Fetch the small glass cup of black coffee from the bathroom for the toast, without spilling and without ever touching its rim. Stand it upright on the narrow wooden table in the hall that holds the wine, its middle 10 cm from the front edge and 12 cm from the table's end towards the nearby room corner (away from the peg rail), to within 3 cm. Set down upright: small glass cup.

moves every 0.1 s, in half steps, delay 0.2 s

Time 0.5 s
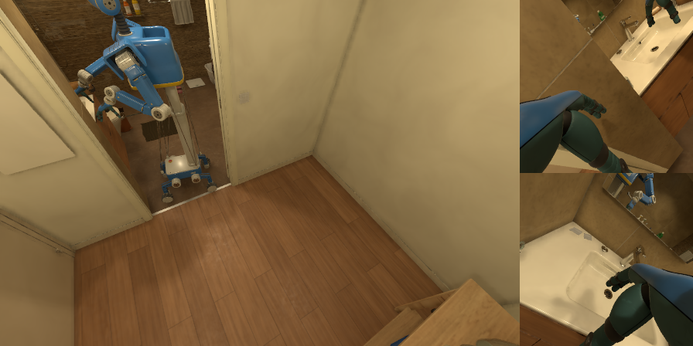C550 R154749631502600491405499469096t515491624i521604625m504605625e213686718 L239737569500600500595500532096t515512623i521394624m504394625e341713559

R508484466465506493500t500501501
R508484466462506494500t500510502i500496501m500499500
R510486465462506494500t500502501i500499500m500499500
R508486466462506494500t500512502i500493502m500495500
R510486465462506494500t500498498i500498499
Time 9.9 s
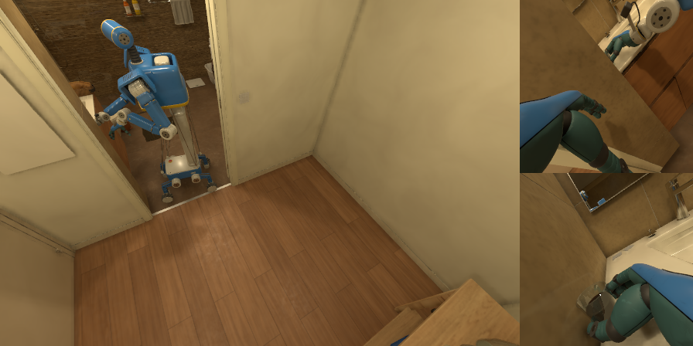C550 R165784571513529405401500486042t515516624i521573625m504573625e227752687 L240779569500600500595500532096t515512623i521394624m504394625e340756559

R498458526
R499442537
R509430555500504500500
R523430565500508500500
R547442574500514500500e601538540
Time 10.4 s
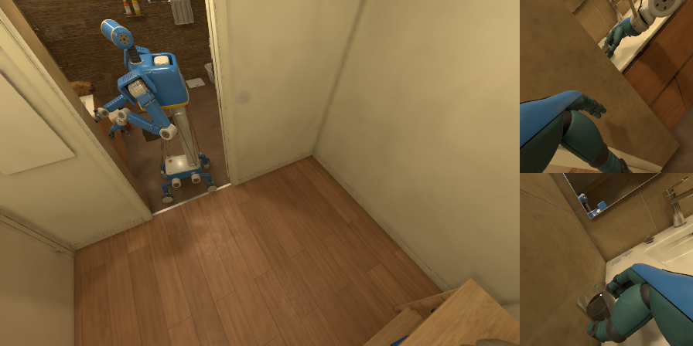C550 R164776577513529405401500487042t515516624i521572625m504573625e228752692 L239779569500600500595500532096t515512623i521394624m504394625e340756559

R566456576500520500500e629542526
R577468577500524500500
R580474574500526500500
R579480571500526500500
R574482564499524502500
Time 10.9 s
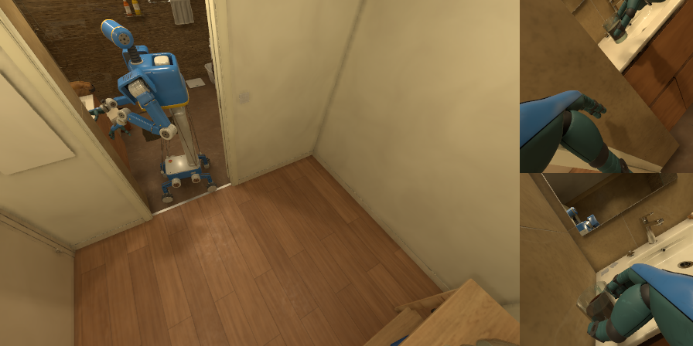C550 R176765596498530405400500502042t515516624i521572625m504573625e255760701 L240779569500600500595500532096t515512623i521394624m504394625e340756559

R563484553499518502500
R550486541498514499500
R534490528498510499500
R521494519500506500500
hold
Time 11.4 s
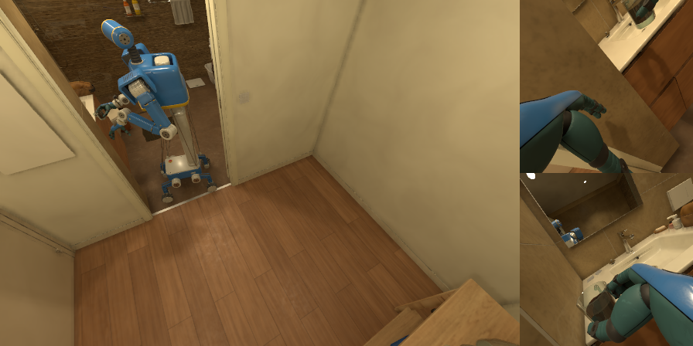C550 R191761610482530406402501519042t515516624i521572625m504573625e287761700 L240779569500600500595500532096t515512623i521394624m504394625e340756559

hold
hold
hold
hold
hold
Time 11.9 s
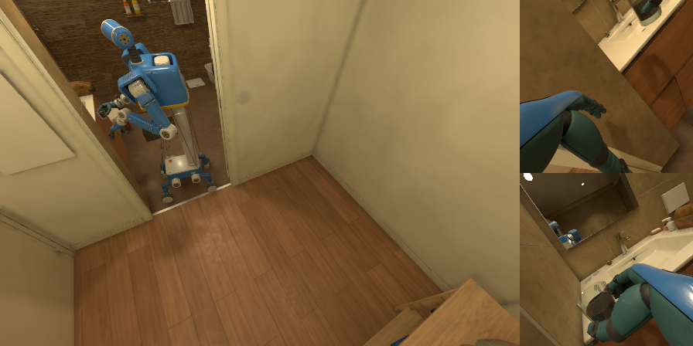C550 R192761612480530407402500521042t515516624i521572625m504573625e292760700 L240779569500600500595500532096t515512623i521394624m504394625e340756559

B500499501
B498495507
B495487518
R504496505 B492477531
B489468542
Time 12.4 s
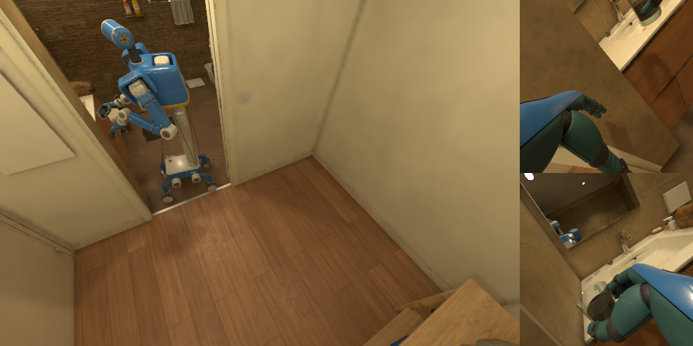C550 R193761610482530406402500519042t515516624i521572625m504573625e291760702 L241780569500600501594499535096t515512623i521394624m504394625e342756562

R501496516 B486461552
B484454562
B483448570
B482446574
B482443578
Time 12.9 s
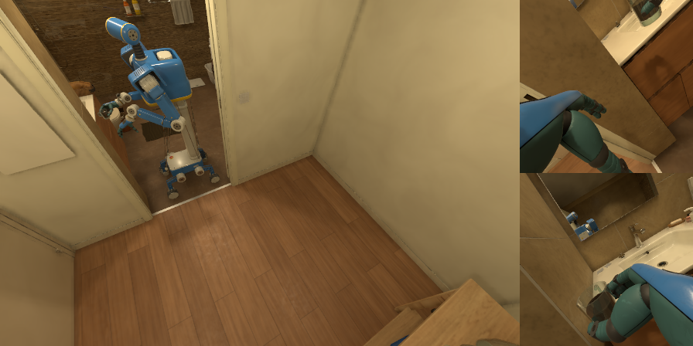C550 R199761612501530405400500499042t515516624i521572625m504573625e276760721 L255779581500600500585500553096t515512623i521394624m504394625e354756594

B482442578
B482443578
B482445576
B483449570
B484454562
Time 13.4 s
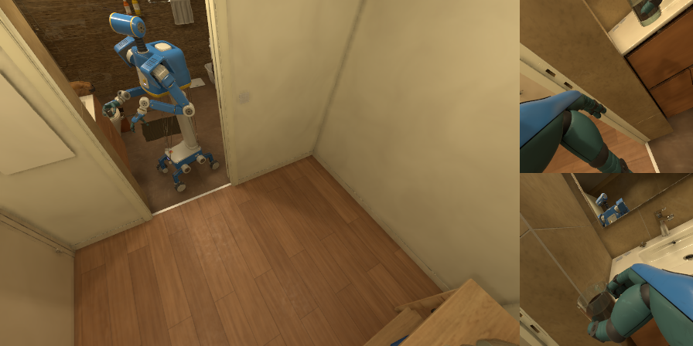C550 R206761614526530408404500473042t515516624i521572625m504573625e255760737 L268779598500600500568500573096t515512623i521394624m504394625e361756632

B486460554
B489467545
B492476533
B495485521
B498494510
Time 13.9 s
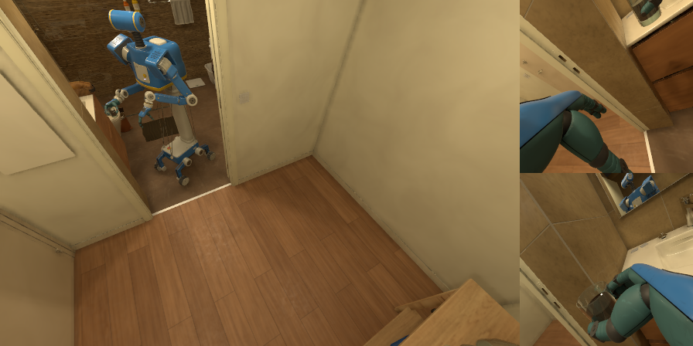C550 R210761618544529415411500454042t515516624i521572625m504573625e233760748 L274779615500600500552500585096t515512623i521394624m504394625e359756669

B501500507
B505502514
B510501527
B514501539
B517502548
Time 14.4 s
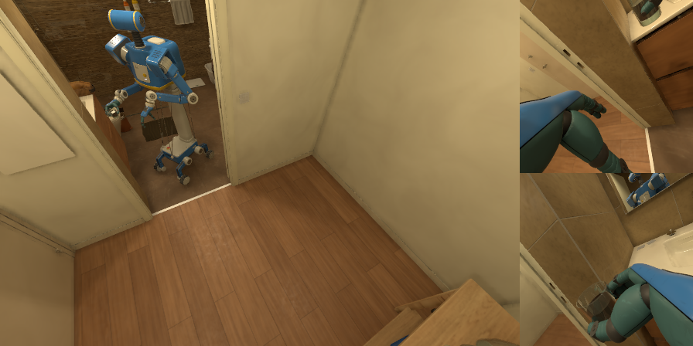C550 R216761612550530419415500448042t515516624i521572625m504573625e227760745 L280779614500600500546500589096t515512623i521394624m504394625e359756676

B520504557
B523504565
B525505572
B526506576
B527506579
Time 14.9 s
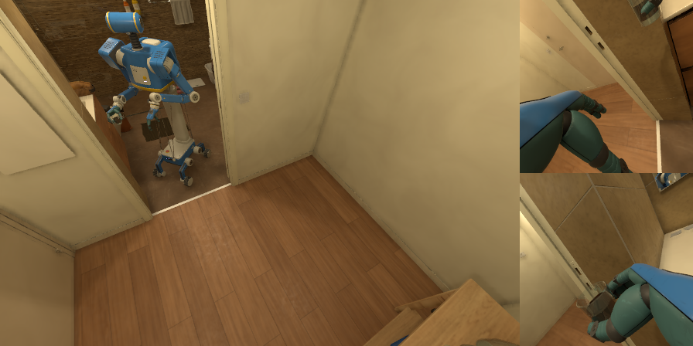C550 R231761592565530430426500432042t515516624i521572625m504573625e218760727 L294779606500600500528500596096t515512623i521394624m504394625e360756681

B528506581
B527505579
B526505576
B526505574
B524505568
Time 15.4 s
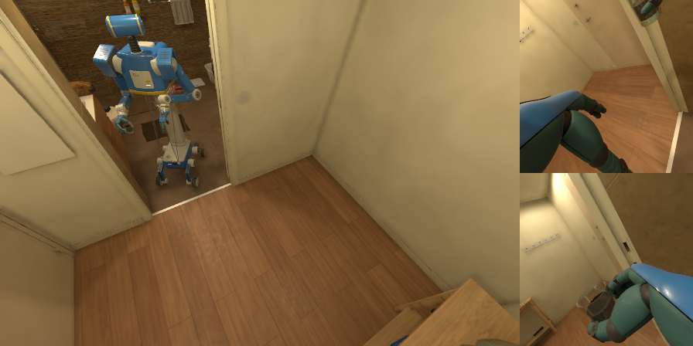C550 R267761566583530454451500413042t515516624i521572625m504573625e212760688 L322779599500600500497500600096t515512623i521394624m504394625e362756692

B521504561
B517503551
B514502542
B511502531
B507501519
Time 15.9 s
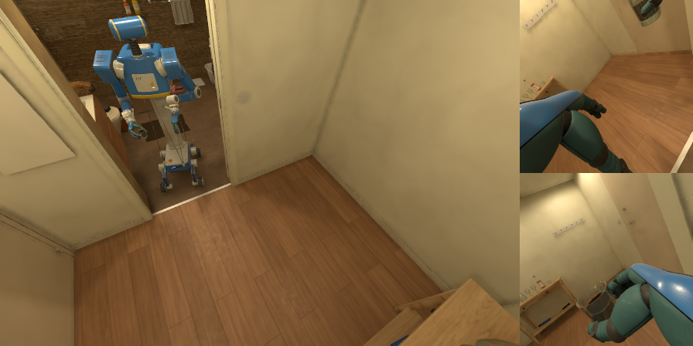C550 R295761556591530472471500404042t515516624i521572625m504573625e215760663 L342780599500600500476500597096t515512623i521394624m504394625e360756699

B503500508
hold
hold
hold
hold
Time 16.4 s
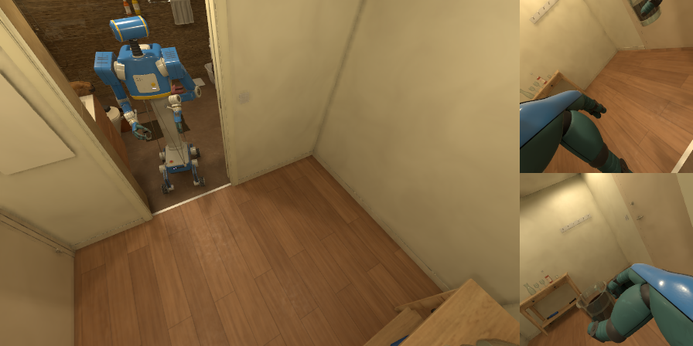C550 R300761555592530476474500403042t515516624i521572625m504573625e216760659 L345780600500600500472500596096t515512623i521394624m504394625e360756700

hold
hold
B503500501
B509500503
B515500505
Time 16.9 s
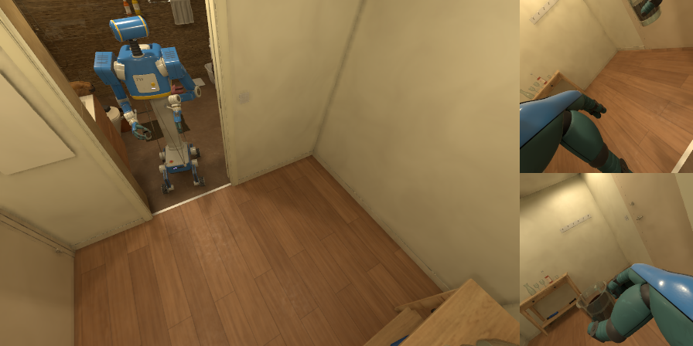C550 R300761555592530476474500403042t515516624i521572625m504573625e216760659 L345779600500600500472500596096t515512623i521394624m504394625e360756700

B522500507
B528500509
B534500512
B539500514
B545500515
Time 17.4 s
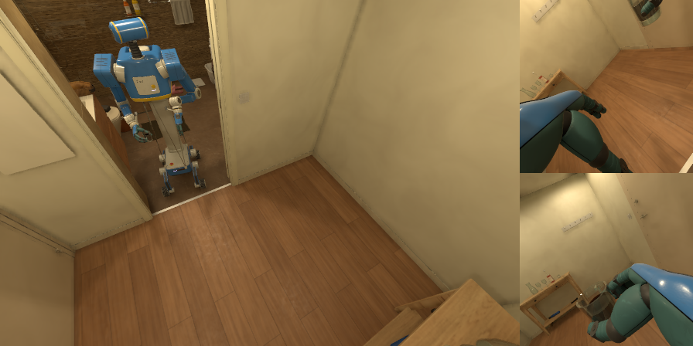C550 R307761543593530478477500403042t515516624i521572625m504573625e220760645 L351779590500600500469500595096t515512623i521394624m504394625e363756690

B550500516
B555500518
B559500520
B562501521
B565501522
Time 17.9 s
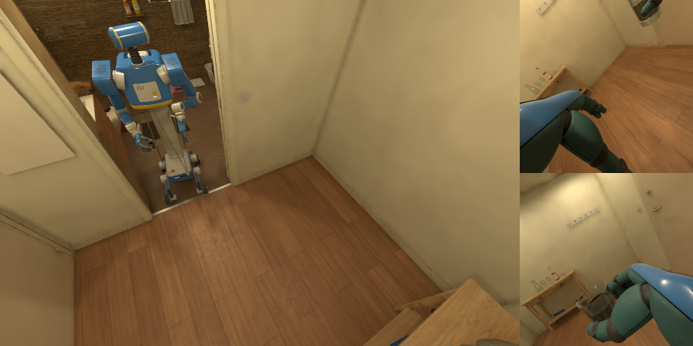C550 R321761522594530483483500402042t515516624i521572625m504573625e228760622 L362779571500600500464500593096t515512623i521394624m504394625e368756674

B568501523
B571501523
B573501524
B574501525
B574501525
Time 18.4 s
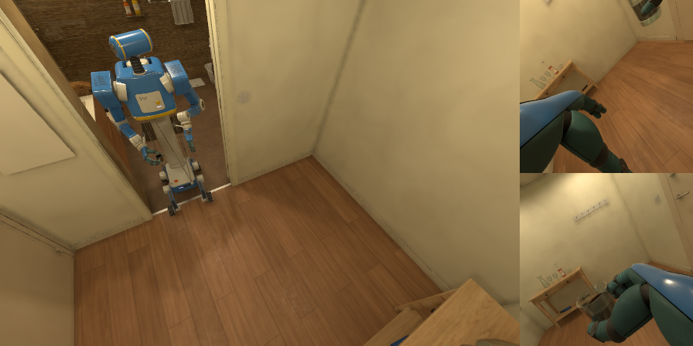C550 R347761488595530492492500400042t515516624i521572625m504573625e247760575 L383779541500600500456500590096t515512623i521394624m504394625e381756642

B575501525
B574501525
B575501525
B572501524
B571501524
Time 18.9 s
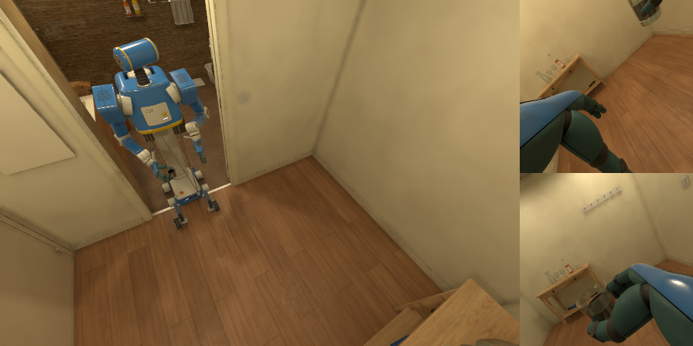C550 R373761460595530500500500400042t515516624i521572625m504573625e263760543 L405779515500600500448500586096t515512623i521394624m504394625e392756619

B567500523
B565500521
B560500520
B558501519
B552501518
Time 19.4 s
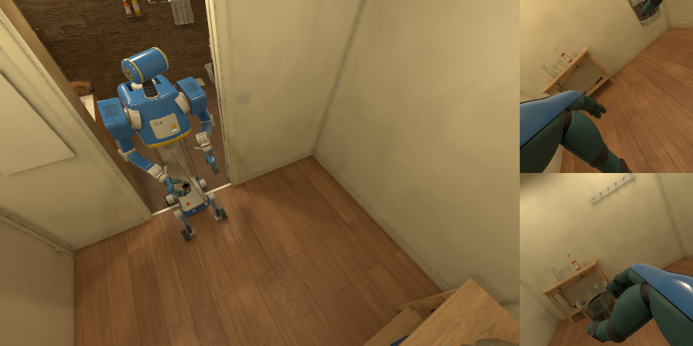C550 R402761433595530508509500400042t515516624i521572625m504573625e285760506 L429780491500600500441500581096t515512623i521394624m504394625e407756593

B547500516
B542500514
B536500512
B531500510
B525500508
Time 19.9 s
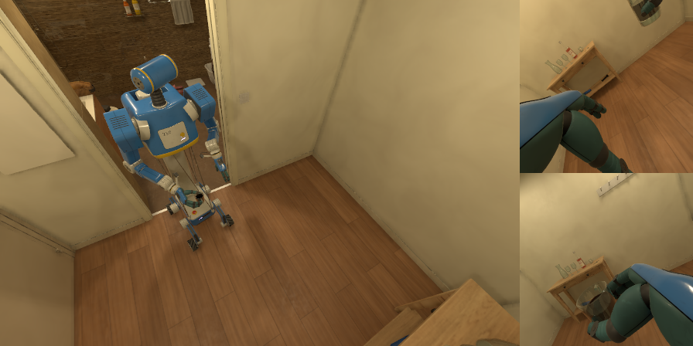C550 R424761416594530514515500401042t515516624i521572625m504573625e304760481 L447780476500600500436500577096t515512623i521394624m504394625e420756575

B519500507
B512500505
B506500502
B503501500
B503502500
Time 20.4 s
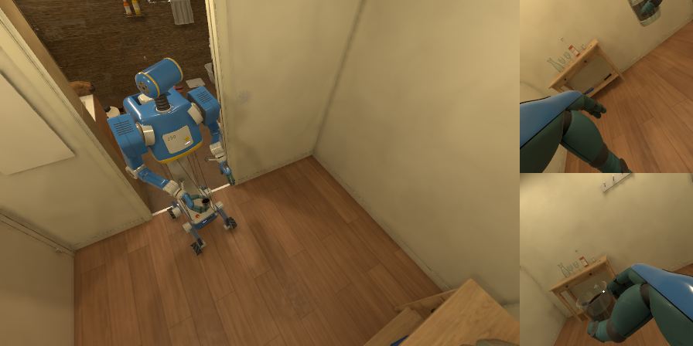C550 R433761410594530517517500402042t515516624i521572625m504573625e313760470 L455780470500600500434499575096t515512623i521394624m504394625e426756567

B505504500
B508507499
B512509499
B515511500
B517513500
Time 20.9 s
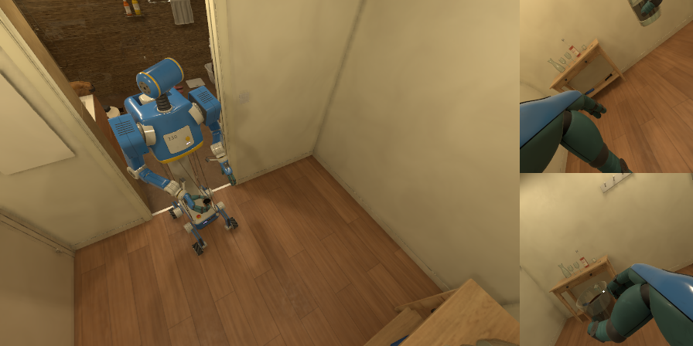C550 R435761409594530516517500401042t515516624i521572625m504573625e316760469 L457779469500600500435500576096t515512623i521394624m504394625e429756567

B520516499
B523518499
B525519499
B528521499
B530523499
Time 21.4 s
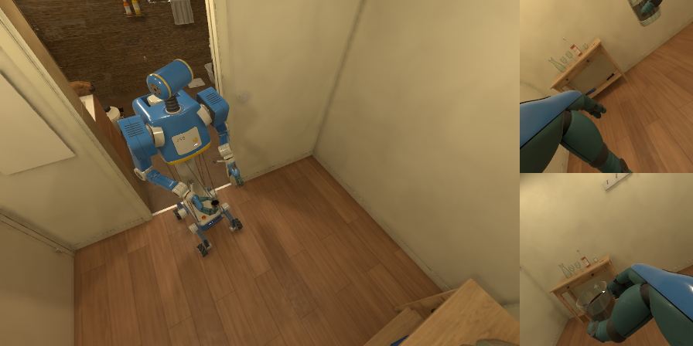C550 R448761407594530516517500401042t515516624i521572625m504573625e328760467 L470779466500600500435500576096t515512623i521394624m504394625e441756564

B532525499
B535527499
B538529499
B539530499
B542532499
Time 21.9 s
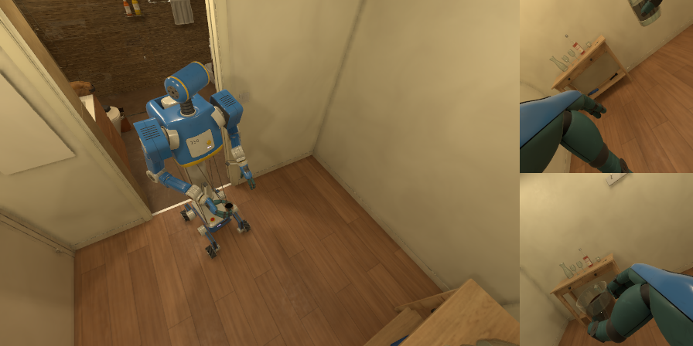C550 R469761402594530516517500401042t515516624i521572625m504573625e348760463 L491779462500600500435500576096t515512623i521394624m504394625e462756560

B544533499
B546535499
B548537498
B549538498
B551539499
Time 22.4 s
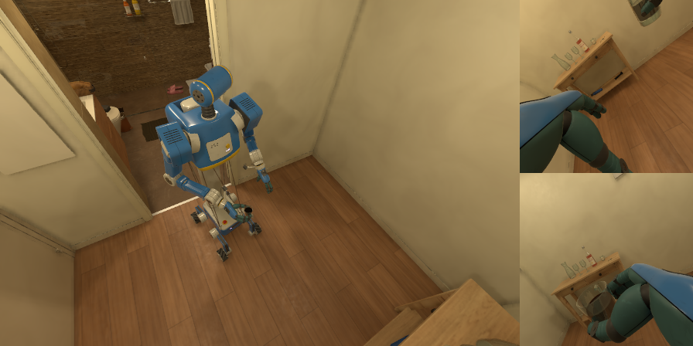C550 R497761395594530516516500401042t515516624i521572625m504573625e376760457 L520779455500600500435500576096t515512623i521394624m504394625e490756553

B552540499
B554542498
B555542498
B557543498
B559545498
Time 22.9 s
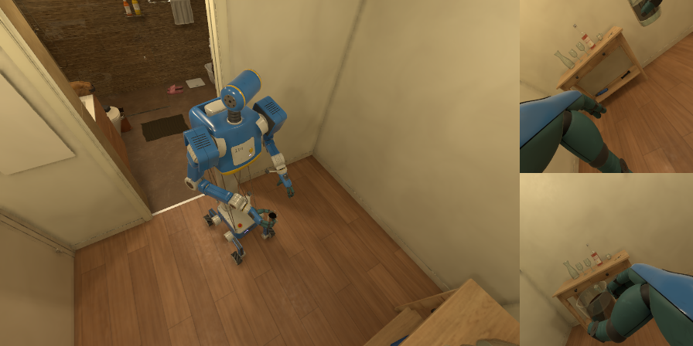C550 R531761388594530515516500401042t515516624i521572625m504573625e409760450 L554779447500600500436500577096t515512623i521394624m504394625e524756546

Rt500516497i500489497m501494499 B559546498
B559546499
B560546499
B562547498
B561546498
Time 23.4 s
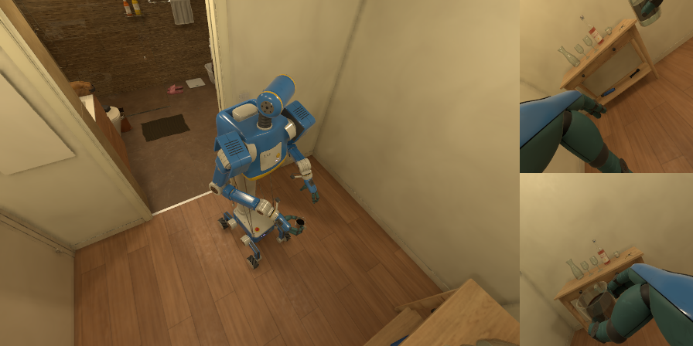C550 R569761379594530514515500401042t513516624i521572625m504573626e447760442 L592779438500600500436500577096t515512623i521394624m504394625e562756537

Rt503517498i500490498 B561547498
B563548498
B562547498
B562547498
B563548498
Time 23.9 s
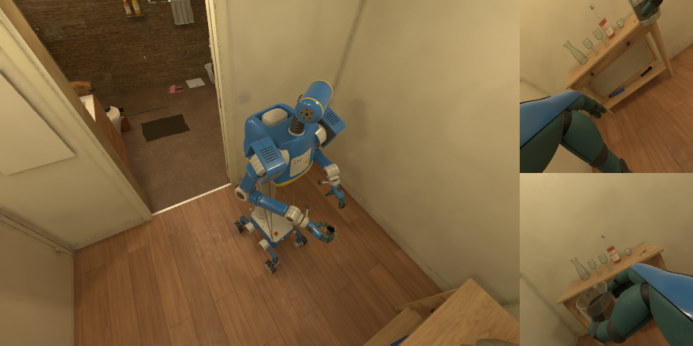C550 R613761368594530514514500401042t514515624i521572625m505573626e495760431 L637780427500600500437500578096t515512623i521394624m504394625e611756525

B561547498
B560547498
B561547498
B561546498
B559545499
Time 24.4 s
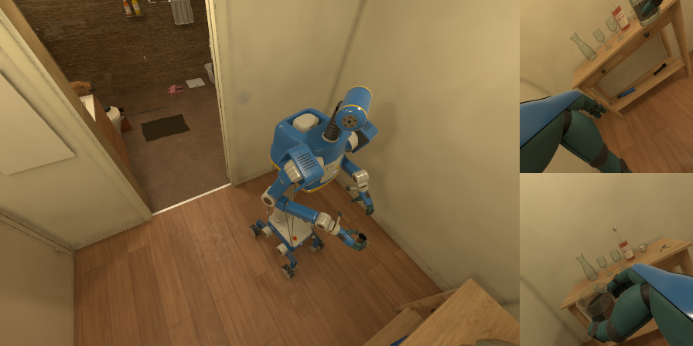C550 R652761358595530513513500401042t514516624i521572625m505573626e535760422 L676779417500600500437500578096t515512623i521394624m504394625e652756515

Rt503517498 B558544499
B557544498
B555543498
B555542498
B554540498
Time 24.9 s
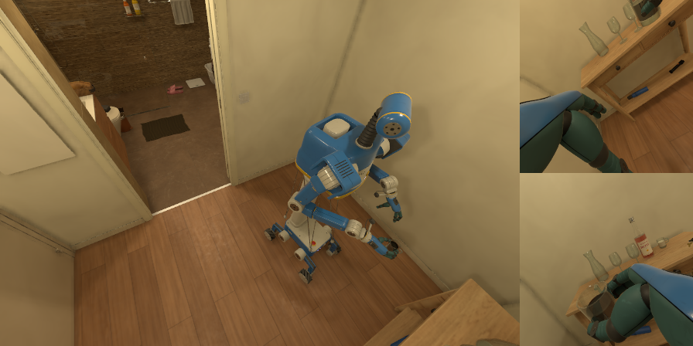C550 R689761348595530512513500401042t515515625i521572625m505573626e573760413 L714780407500600500438500578096t515512623i521394624m504394625e690756505

B552540499
B550539499
B549537498
B547536498
B544534499
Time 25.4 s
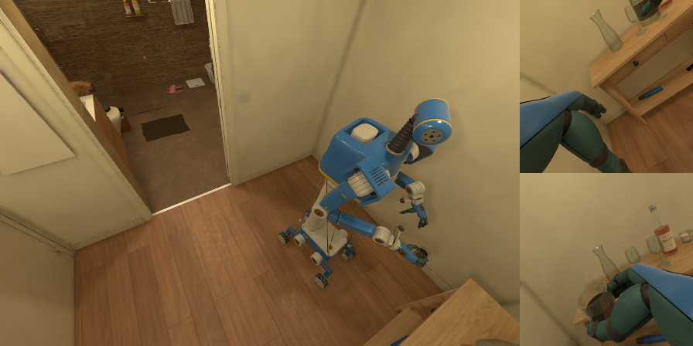C550 R719761340595530512512500401042t515515625i521572625m505573626e600760406 L744780399500600500438500579096t515512623i521394624m504394625e717756498

B542533499
B540531499
Rt503517497 B538529499
B536527499
B534526499
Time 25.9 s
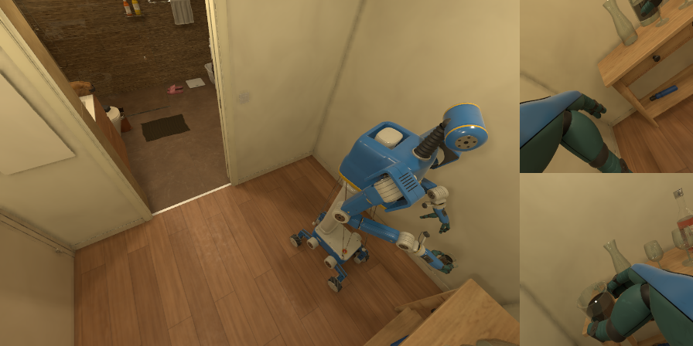C550 R749761332595530511512500401042t515515625i521572625m505573626e633760398 L774780391500600500439500579096t515512623i521394624m504394625e751756489

B531524499
B529522499
B526520499
B523518499
B521516499
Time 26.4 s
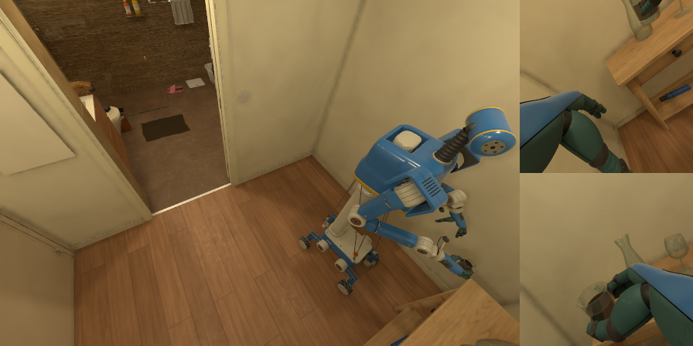C550 R767761327595530511511500401042t516516624i521572625m505573626e649760393 L793780385500600500439500579096t515512623i521394624m504394625e768756484

B519514500
B515511500
B512509500
B510508499
B507506500
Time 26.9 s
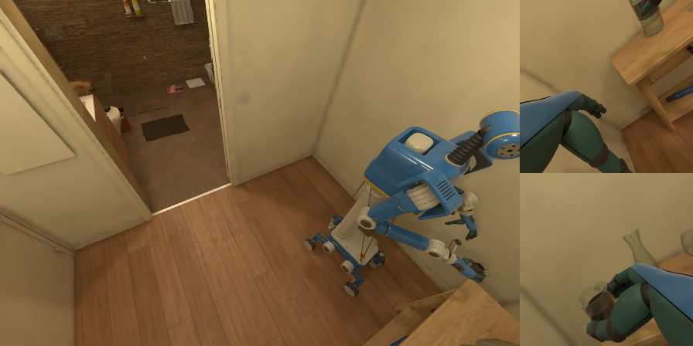C550 R780761323595530511511500401042t516516624i521572625m505573626e664760390 L805780382500600500439500579096t515512623i521394624m504394625e782756480

B504503500
hold
hold
R498502493
R505510484500502500500
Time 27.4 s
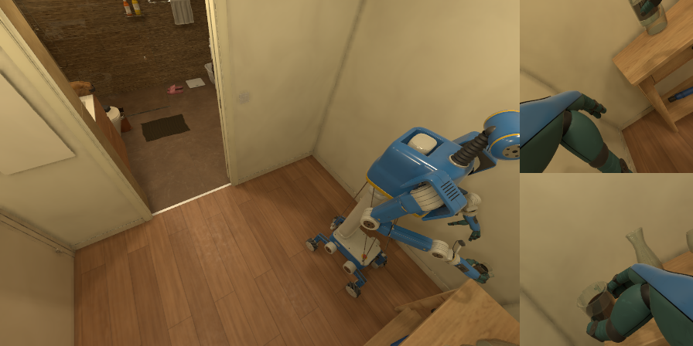C550 R782761323595530511511500401042t516516624i521572625m505573626e666760389 L808780381500600500439500579096t515512623i521394624m504394625e785756480

R516522469500506500500
R523534457500508500500
R532548442500510500500
R538558431500512500500
R540562425498514499500
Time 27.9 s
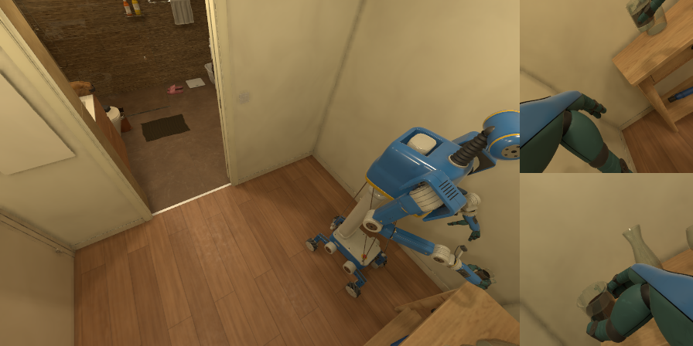C550 R786767316595530507508500400042t516516624i521572625m505573626e671761387 L807779381500600500439500579096t515512623i521394624m504394625e785756480

R540564425498512499500
R538570428500512500500
R534572436500510500500t501517497
R525572454500508500500
R514568468
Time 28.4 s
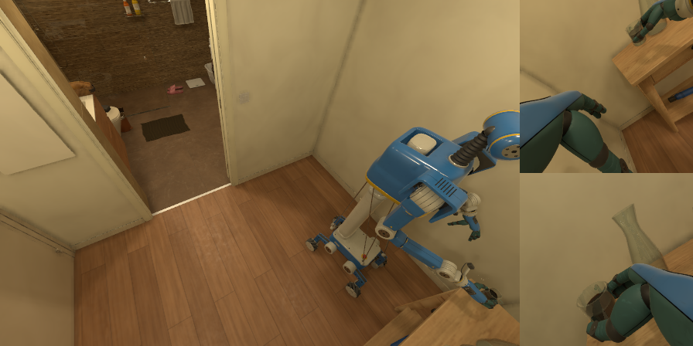C550 R797786295596529497497500400042t516516624i521572625m505573626e690764376 L807779381500600500439500579096t515512623i521394624m504394625e785756480

R507558480
R504544488500502500500
R502530494
R500520497
hold
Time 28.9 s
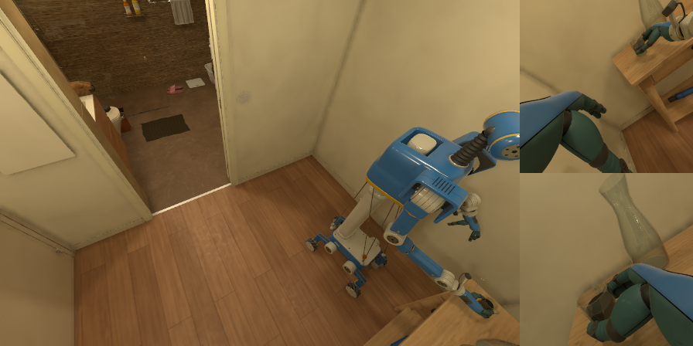C550 R800799290596529495495500400042t515516624i521572625m505573626e696764370 L807779381500600500439500579096t515512623i521394624m504394625e785756480

hold
R499496502
hold
hold
R499498502
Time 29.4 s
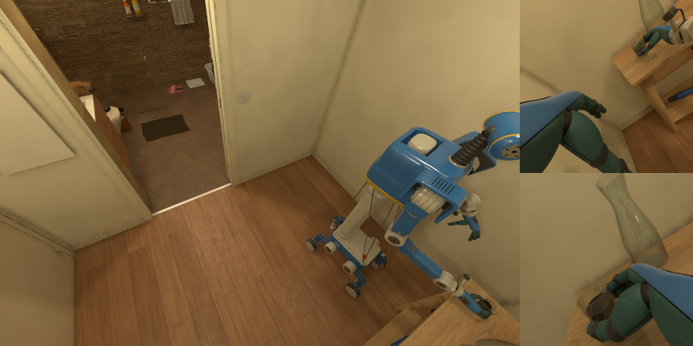C550 R800801290596529495494500400042t515516624i521572625m505573626e697764368 L807779381500600500439500579096t515512623i521394624m504394625e785756480

R499502502
R499506502
R499506502
R497506500
R497506500
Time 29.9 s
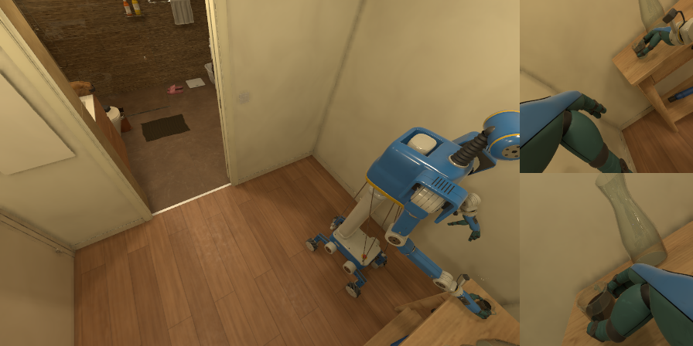C550 R800803290596529495494500400042t515516624i521572625m505573626e697764368 L807779381500600500439500579096t515512623i521394624m504394625e785756480

R497506500
R499506502
R499508502
R498508503
R499496502
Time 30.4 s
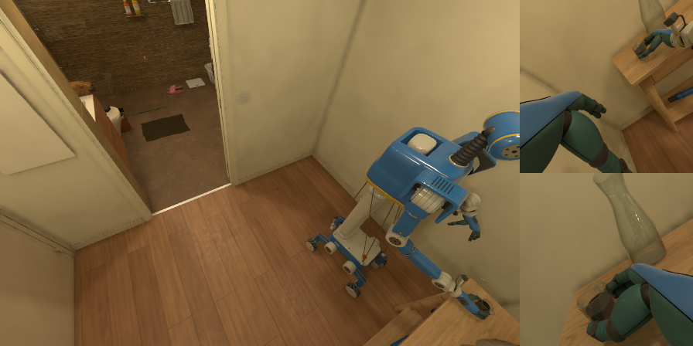C550 R800805289596529495494500400042t516516624i522572625m505573626e698764367 L807779381500600500439500579096t515512623i521394624m504394625e785756480

hold
hold
hold
hold
hold
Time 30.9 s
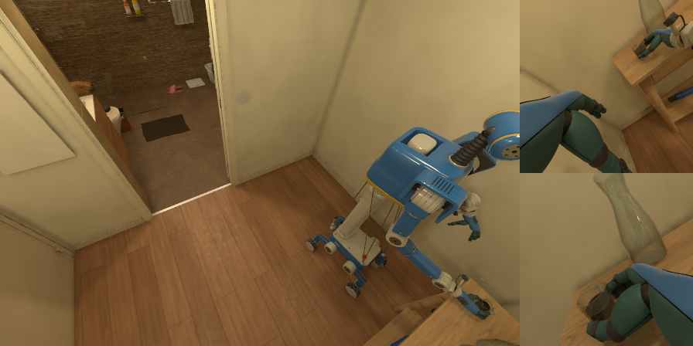C550 R801805290596529495494500400042t516516624i522572625m505573626e698764367 L807780381500600500439500579096t515512623i521394624m504394625e785756480

Rt500509499i499494499m500497499
Rt500501500i500499500m500499500
Rt500498500i500502500m500502500
Rt500497500i500504500m500504500
Rt500492500i500511500m500512500
